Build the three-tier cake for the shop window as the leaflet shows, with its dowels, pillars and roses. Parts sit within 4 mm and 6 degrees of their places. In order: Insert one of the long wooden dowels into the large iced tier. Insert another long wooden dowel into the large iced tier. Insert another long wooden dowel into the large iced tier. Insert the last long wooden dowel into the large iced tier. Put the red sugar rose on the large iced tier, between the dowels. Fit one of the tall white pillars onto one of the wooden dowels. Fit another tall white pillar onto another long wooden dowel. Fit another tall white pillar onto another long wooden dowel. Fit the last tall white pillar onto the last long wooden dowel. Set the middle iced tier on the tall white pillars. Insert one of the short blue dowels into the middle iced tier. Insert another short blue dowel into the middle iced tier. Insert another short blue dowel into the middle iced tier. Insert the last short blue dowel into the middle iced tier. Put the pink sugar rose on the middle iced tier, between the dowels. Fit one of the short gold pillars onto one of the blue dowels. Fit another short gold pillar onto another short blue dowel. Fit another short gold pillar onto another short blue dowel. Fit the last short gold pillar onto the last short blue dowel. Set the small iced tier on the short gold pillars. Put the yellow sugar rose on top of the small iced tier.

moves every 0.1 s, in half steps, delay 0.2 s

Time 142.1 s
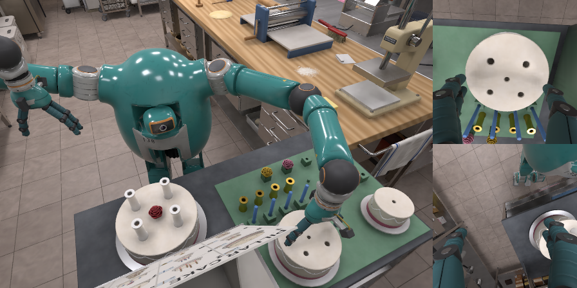C545 R377623387499600500600501508126t500425646i512574647m488574647e314591418 L560664329500600501409500459126t500575645i512427647m488426647e561612403

L500500500
hold
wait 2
Lt500502499i500498499m500498499
Lt500509495i500490495m500491495
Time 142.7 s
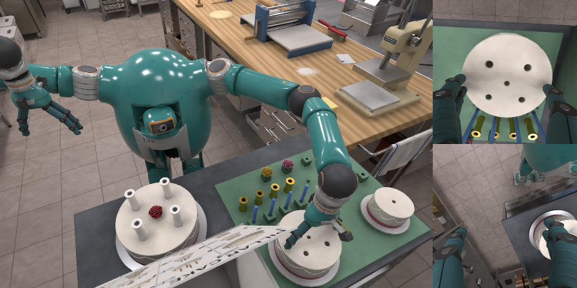C545 R377623388499600500600501508126t500425646i512574647m488574647e314591418 L560666329500600500409500459126t500575645i512426646m488426647e561613403

Lt500518488i500481489m500481489
Lt500523484i500476485m500476485
Lt500519485i500480486m500480486
Li500488491
hold
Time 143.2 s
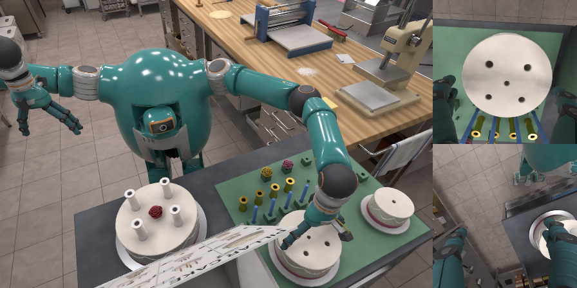C545 R377623388499600500600501508126t500425646i512574647m488574647e314591418 L560666329500600500409500459126t500591635i512409637m488409638e561613403

hold
hold
L496514499
L494528500500502500500
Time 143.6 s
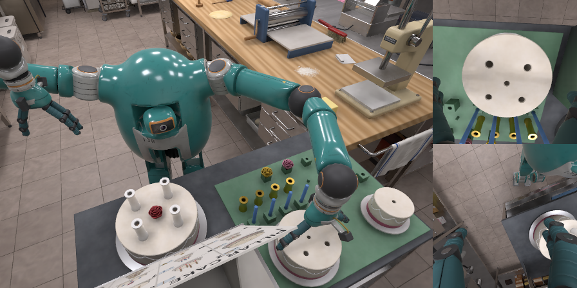C545 R377623388499600500600501508126t500425646i512574647m488574647e314591418 L560666329500600500409500459126t500602626i512398629m488398629e561613403

L496534500
L498532499
L500528500
L500520500
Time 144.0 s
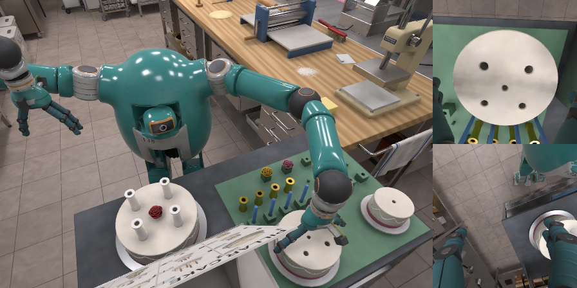C545 R377623388499600500600501508126t500425646i512574647m488574647e314591418 L559673328500600500409500460126t500602626i512398629m488398629e561616403

L500510500
hold
hold
hold
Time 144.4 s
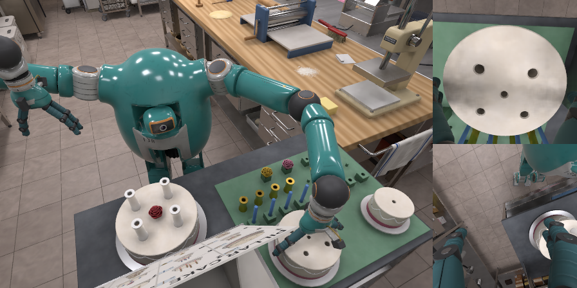C545 R377623388499600500600501508126t500425646i512574647m488574647e314591418 L559676329500600500409500460126t500602626i512398629m488398629e562618403

Lt500491508i500510506m500510506
Lt500488510i500513508m500513508
Lt500488510i500513508m500513508
Lt500493505i500499499
Lt500492505i500505503m500503502
Lt500483509i500512507m500510506
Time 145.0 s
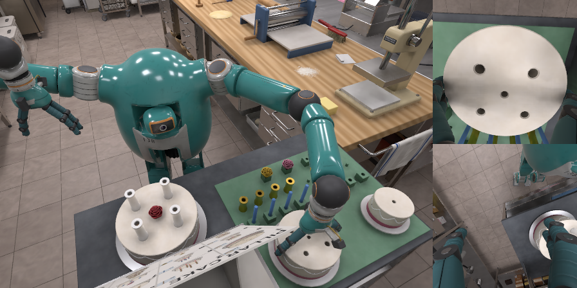C545 R377623388499600500600501508126t500425646i512574647m488574647e314591418 L559676329500600500409500459126t500595633i512407634m488407635e562617403

Lt500476512i500520511m500517509
Lt500477511i500519510m500518509
Lt500477511i500520510m500518509
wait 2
L502490501
L502474501
L499446502
L497422503498500499500
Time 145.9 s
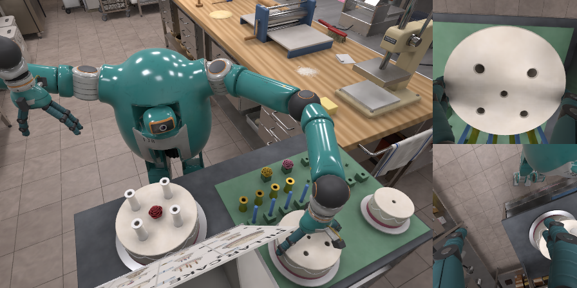C545 R377623387499600500600501508126t500425646i512574647m488574647e314591418 L559675329500600501409500459126t500592634i512408635m488408635e561617403

L496408505
L495402507
L495402507
L496408509
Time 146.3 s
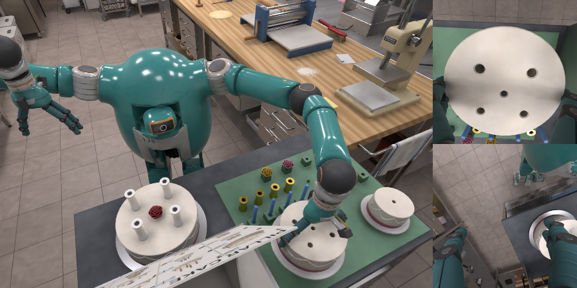C545 R377623388499600500600501508126t500425646i512574647m488574647e314591418 L558658329500600500409500459126t500592634i512408635m488408635e561609404

L490426520t500479510i500520510m500518509
L484446535
L474462554
L466470570e534480556
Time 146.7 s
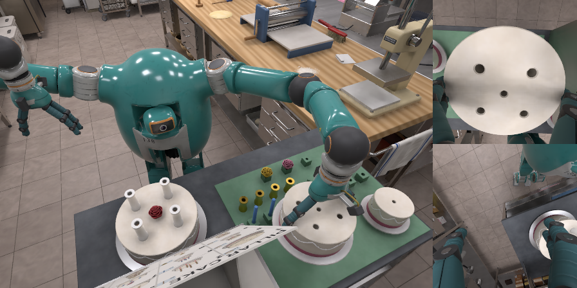C545 R377623387499600500600501508126t500425646i512574647m488574647e314591418 L557641333500600500408500460126t500592634i512408635m488408635e561602406

L456476579502498501500e533482558
L449476581e528484554
L444482575e521488545
L440478569
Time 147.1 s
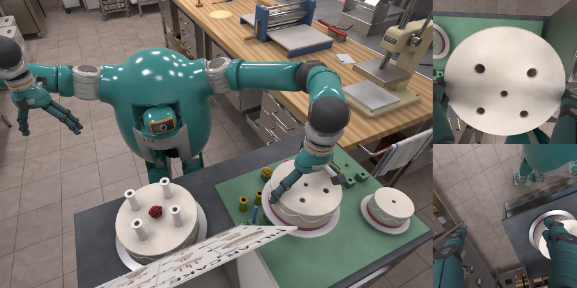C545 R377623388499600500600501508126t500425646i512574647m488574647e314591418 L549635349501600500409501459126t500592634i512408635m488408635e568599419

L432480563
L423482558
L417480547
L412482536
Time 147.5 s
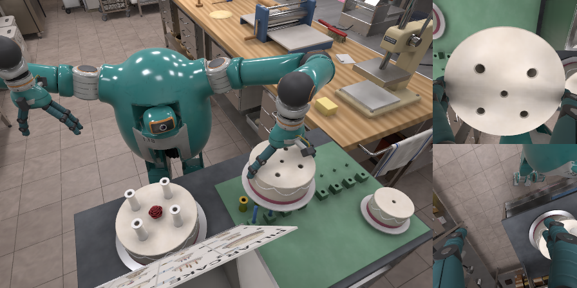C545 R377623388499600500600501508126t500425646i512574647m488574647e314591418 L535631364501600500409501459126t500592634i512408635m488408635e570596425

L409484524
L405484512
L403482500501500503500e458480444
L404484492e450478441
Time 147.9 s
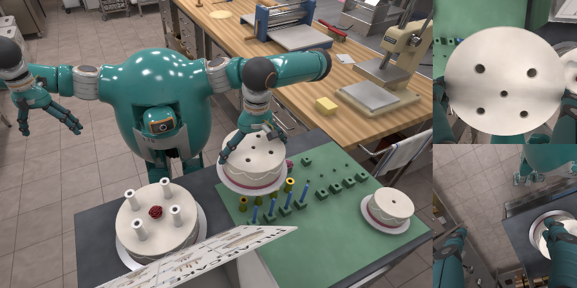C545 R377623388499600500600501508126t500425646i512574647m488574647e314591418 L516628371502600500409502459126t500592634i512408635m488408635e565594417

L407484485t500480510i500521510m500519509e443482438
L408486476502500501500e436480440
L411486469e431468451
L413492463e429474452
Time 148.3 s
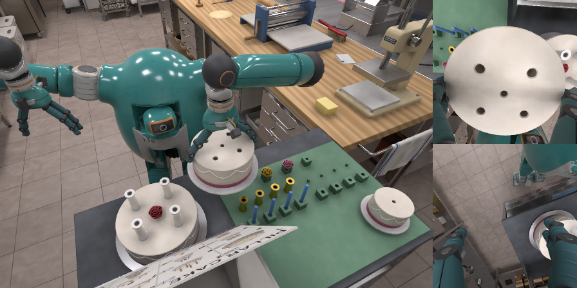C545 R377623387499600500600501508126t500425646i512574647m488574647e314591418 L498625369501600501409501459126t500592634i512408635m488408635e557590407

L415492460e424482453
L414492455
L416494456
L418496457
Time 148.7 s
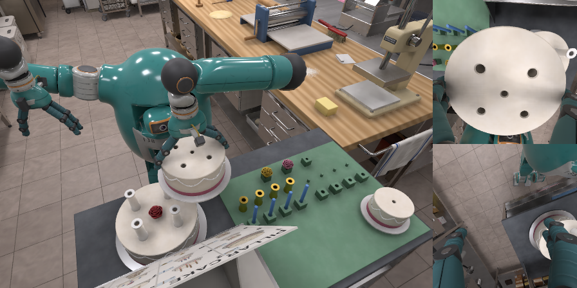C545 R377623387499600500600501508126t500425646i512574647m488574647e314591418 L476623360501600502409502459126t500592634i512409635m488409635e536585393

L418498457
L424502459498498499500
L442510468
L462512481
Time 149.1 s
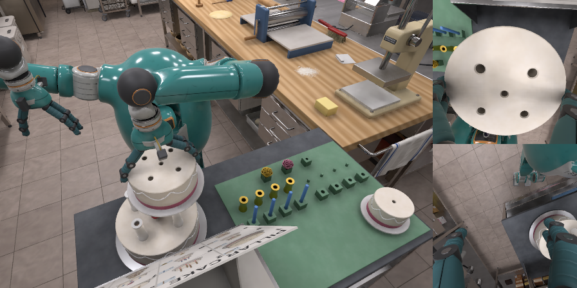C545 R377623387499600500600501508126t500425646i512574647m488574647e314591418 L460623351501600502409502459126t500592634i512409635m488409635e521585387

L484508491
hold
hold
hold
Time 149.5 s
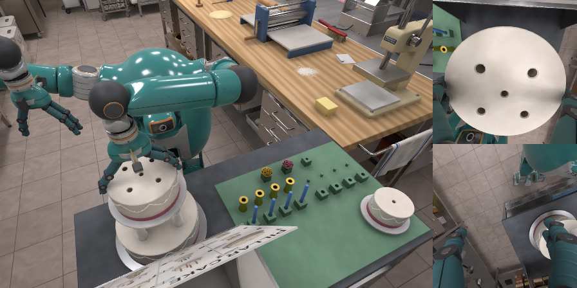C545 R377623387499600500600501508126t500425646i512574647m488574647e314591418 L451626346501600502409502458126t500592634i512409635m488409635e511586384

hold
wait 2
L501496503
hold
hold
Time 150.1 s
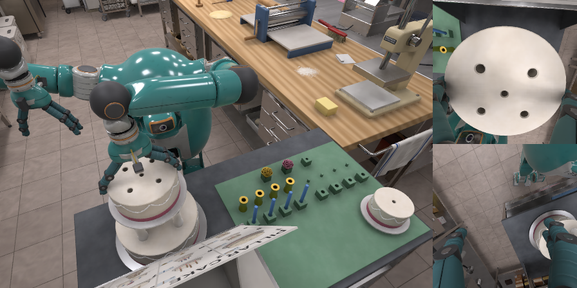C545 R377623387499600500600501508126t500425646i512574647m488574647e314591418 L451626346501600502409502458126t500592634i512409635m488409635e512586384

hold
L499508502
L499518502
L502524501
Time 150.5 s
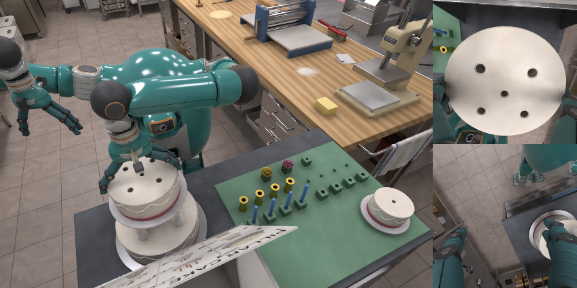C545 R377623387499600500600501508126t500425646i512574647m488574647e314591418 L451626347501600502409502458126t500592634i512409635m488409635e512586384

L501524503
L499518502500498500500
L499512502
L500510500
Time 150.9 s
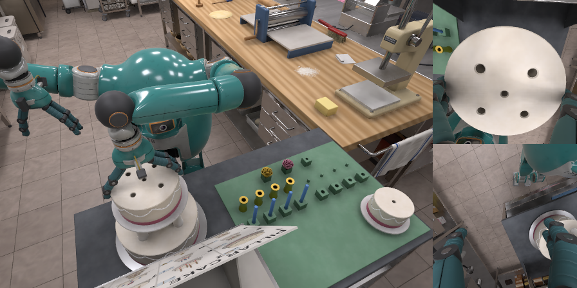C545 R377623387499600500600501508126t500425646i512574647m488574647e314591418 L451633347501600502410502457126t500592634i512409635m488409635e514589383

L500510500
L500508500
L499506502
L499504502
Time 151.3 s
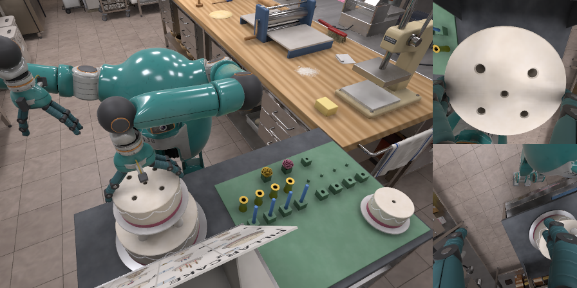C545 R377623387499600500600501508126t500425646i512574647m488574647e314591418 L451636347501600502410502457126t500592634i512409635m488409635e514590383

hold
hold
L500504500t500485508i500516508m500513507
L500502500t500495503i500505503m500504502
L500500500t500501500i500499500m500499500
